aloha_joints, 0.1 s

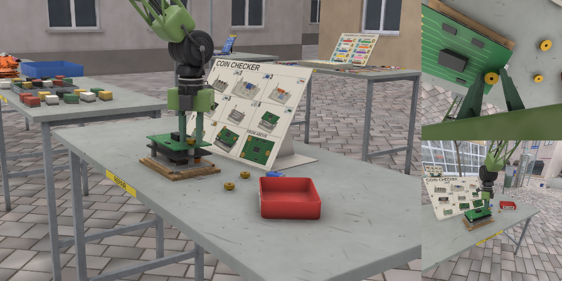R joints -1 39 99 0 42 140, 870 14 934, 0 0 -100, 66 -76 0, 32. Torso joints 603. Base. Camera 264 -1069 1245, 51 83 -24, 85 -52 0
[-0.016, 0.682, 1.736, 0.006, 0.726, 2.438, 0.31, 0.603, 0.000, 0.000, 0.000]

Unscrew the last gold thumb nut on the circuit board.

[-0.016, 0.682, 1.736, 0.007, 0.724, 2.795, 0.31, 0.603, 0.000, 0.000, 0.000]
